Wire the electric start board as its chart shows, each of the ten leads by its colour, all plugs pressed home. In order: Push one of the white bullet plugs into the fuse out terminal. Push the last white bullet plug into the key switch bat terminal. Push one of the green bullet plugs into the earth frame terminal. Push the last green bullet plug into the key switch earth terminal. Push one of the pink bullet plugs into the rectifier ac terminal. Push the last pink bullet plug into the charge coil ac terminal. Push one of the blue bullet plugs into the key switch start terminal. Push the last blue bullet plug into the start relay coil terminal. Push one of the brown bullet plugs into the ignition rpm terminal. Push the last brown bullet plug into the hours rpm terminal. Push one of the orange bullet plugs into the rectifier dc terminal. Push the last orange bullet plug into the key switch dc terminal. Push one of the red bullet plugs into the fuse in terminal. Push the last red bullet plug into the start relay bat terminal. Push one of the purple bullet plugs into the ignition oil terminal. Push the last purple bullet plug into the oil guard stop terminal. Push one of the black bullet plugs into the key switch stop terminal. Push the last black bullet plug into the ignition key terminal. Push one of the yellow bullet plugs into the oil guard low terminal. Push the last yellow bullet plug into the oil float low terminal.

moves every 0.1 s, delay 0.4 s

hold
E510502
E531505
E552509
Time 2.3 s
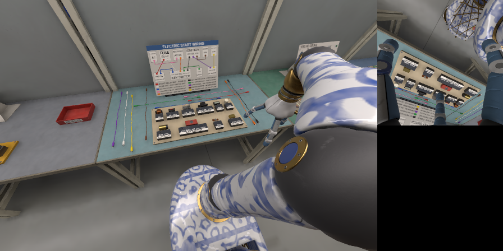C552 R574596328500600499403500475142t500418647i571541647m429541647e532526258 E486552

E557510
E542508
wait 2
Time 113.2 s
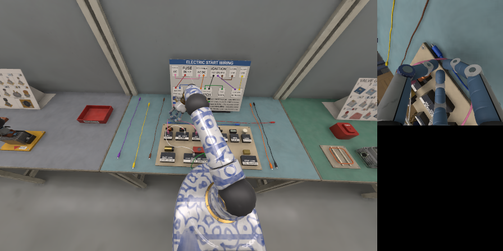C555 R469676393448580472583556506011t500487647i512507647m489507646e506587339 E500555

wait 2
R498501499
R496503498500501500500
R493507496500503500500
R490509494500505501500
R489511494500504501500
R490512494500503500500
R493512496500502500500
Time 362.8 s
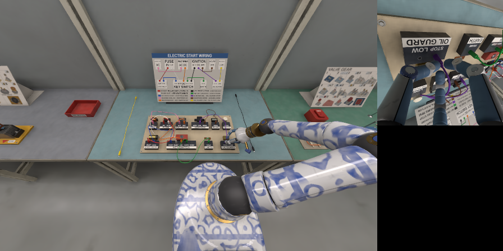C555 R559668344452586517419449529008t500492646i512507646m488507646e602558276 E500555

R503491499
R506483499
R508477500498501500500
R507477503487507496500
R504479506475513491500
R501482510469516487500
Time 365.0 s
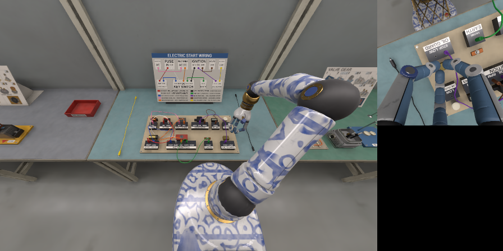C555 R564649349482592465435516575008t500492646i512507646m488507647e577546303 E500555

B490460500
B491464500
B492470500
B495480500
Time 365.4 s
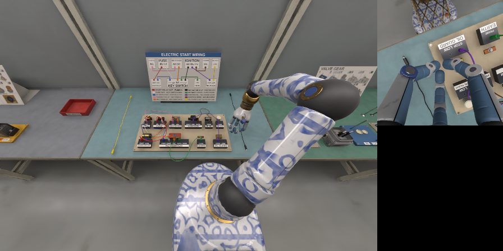C555 R564649349482592465435516575008t500492646i512507646m488507647e576546304 E500555

hold
hold
hold
hold
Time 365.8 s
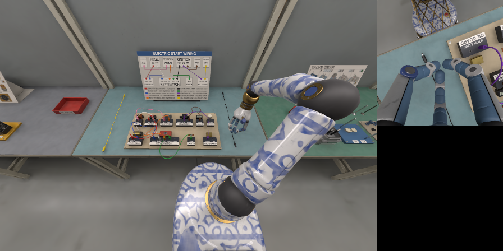C555 R563650349482592465435515575008t500492646i512507646m488507647e576546304 E500555

hold
hold
R502506502499501499500
R504513505497502497500
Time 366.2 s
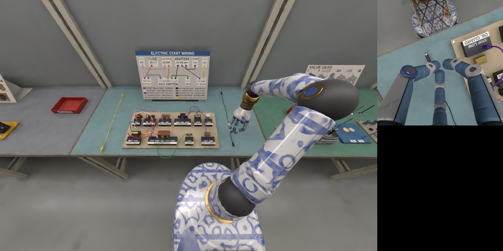C555 R564649349482592465435516575008t500492646i512507646m488507647e576546304 E500555

R506519509490506492500
R507523512483511485500
R506525513478513479500
R506526512476514474500
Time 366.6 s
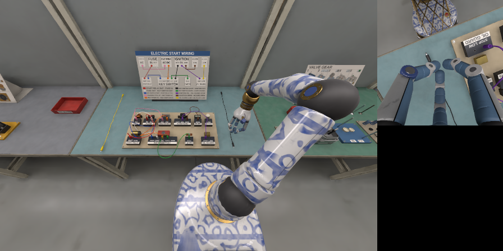C555 R564652350483591463437518575008t500492646i512507646m488507647e576548306 E500555

R505527511477513472500
R505529509479511472500
R504531506485508479500
R502529504492504488500
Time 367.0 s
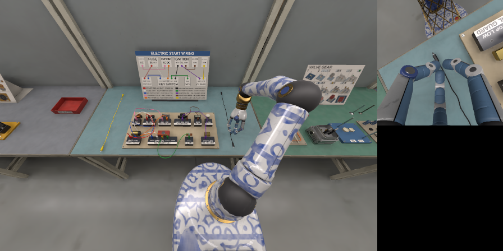C555 R567661354495582443456550575008t500492646i512507647m488507647e570565326 E500555

R501522501497501494500
R501513500
hold
R500501500500500500500
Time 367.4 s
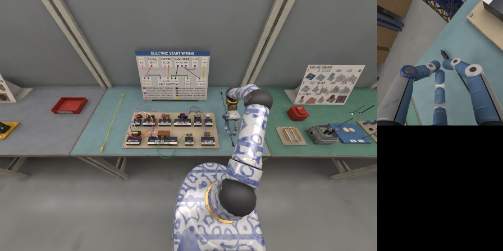C555 R570672357510563423488578562008t500492646i512507647m488507647e562587340 E500555

hold
hold
R501501498
R501503495500501500500
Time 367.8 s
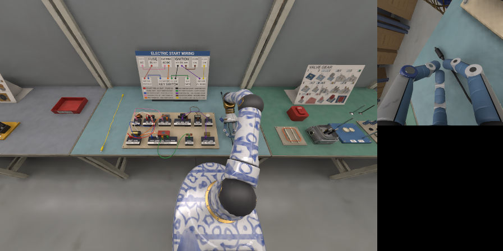C555 R570677358512561422491579561008t500492646i512507647m488507647e561590341 E500555

R502505490500504500500
R503507486501506500500
R504509485501506500500
R504510486500504501500
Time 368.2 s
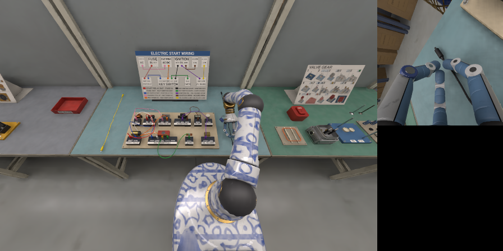C555 R570678357511561422491579561008t500492646i512507647m488507647e561590341 E500555

R503510490500503501500
R501509494e507504498
R500507498
R500505499m501502500
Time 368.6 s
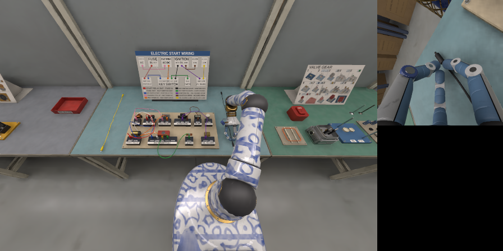C555 R571682351505562421496579561008t500492646i512507647m488507647e565588340 E500555

Rt500501500i501504501m501505501
Rt500502500i501508503m501508502
Rt500503500i501511504m501511503
Rt500504500i501513504m501514503
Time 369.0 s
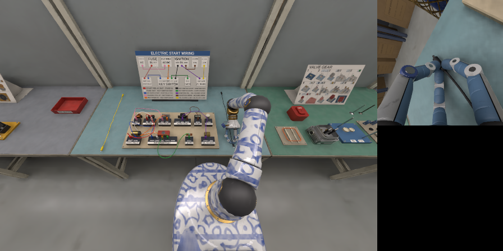C555 R572684349504562421496579562006t500491647i511504645m488504646e567589339 E500555

Rt500504499i490503498m511503497
Ri482495489m519496489
Rt500502498i482495490m517495490
Rt500501496i485497491m514497492
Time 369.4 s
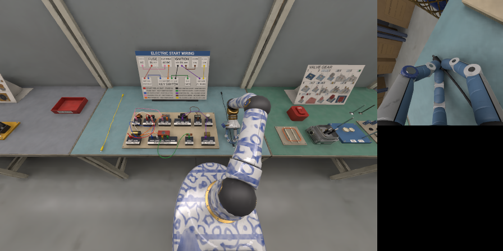C555 R572684349504562421497579562005t500493647i511505647m489505647e567589339 E500555

Ri486498493
Rt500503496m513499493
Rt500505498i487499494m513500494
hold
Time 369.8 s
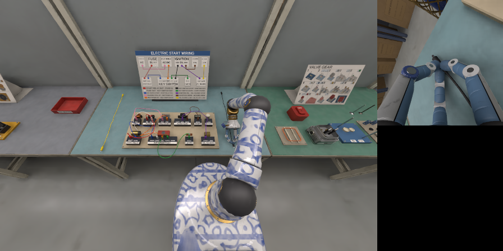C555 R572684349504562421496579562002t500491647i508503645m492503645e567590339 E500555

hold
Rt500501501
Rt500502502
Rt500503503
Rt500504502
R500502499t500504500i486498492
R500500499t500504497i485496491m513498493
R500495498t500503495i484495491
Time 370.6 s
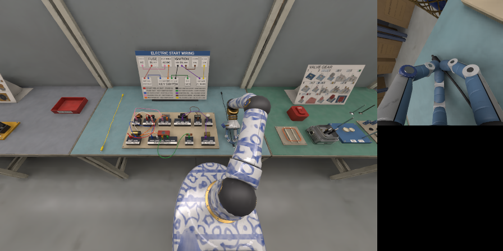C555 R572684349504562421496579562002t500491647i508503645m492503645e567590339 E500555

R500484499t500499498
R499472500t500499498
R495460500503500499500t500499499
R491450499506500499500t500501499
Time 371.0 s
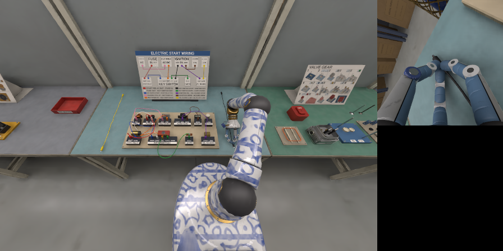C555 R572683349504562421496579562001t500493648i508505645m492505645e567588339 E500555

R486442499509501499500t500502500i485496492
R483439499511501498500t500503500i485497492
R481437499514501498500t500504501e488442461
R479437499516502499500
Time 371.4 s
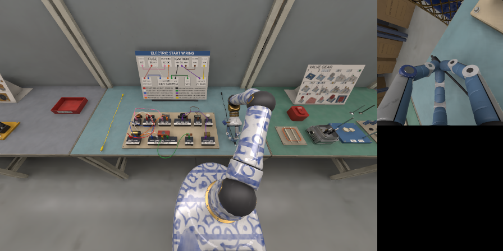C555 R570667349505566425497575566002t500491646i508503645m491504645e565573334 E500555

R472442499517502499500t500500499
R462449499518502498500
R451460500519503498500t500499497
R444472500520503499500
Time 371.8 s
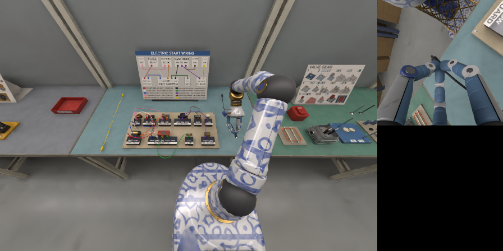C555 R563645349506578438499563578001t500492647i508504645m491505645e560548317 E500555

R438485500520503499500t500501499
R435493500521503499500t500501501
R435498500521502500500
R435499500522502500500
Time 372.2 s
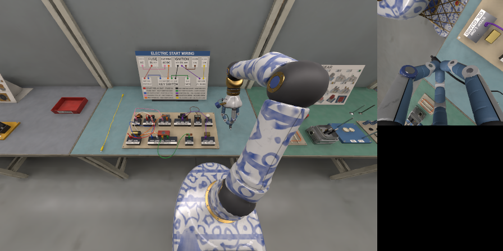C555 R546626349507592461504538592002t500491645i507504645m491505645e547532298 E500555

R434499499521503501500
R433501498521503501500
R434507498521502501500
R436514497520502501500
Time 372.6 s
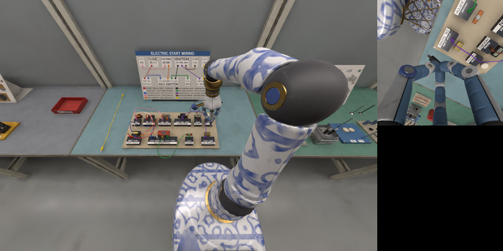C555 R516623350509599495508505600000t500491646i506504645m493504645e536527284 E500555

R443527496519502501500t500502500
R452539496517501501500t500503501
R461550496516501502500
R470556496514501502500t500503500e466520536
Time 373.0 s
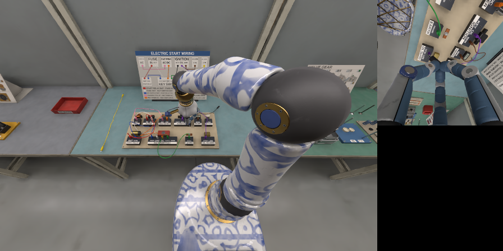C555 R491625350509597521511478597000t500491646i506504645m493504645e530526281 E500555

R480553496511500502500e466522532
R488543497507499502500
R493529498504499501500
R497516499
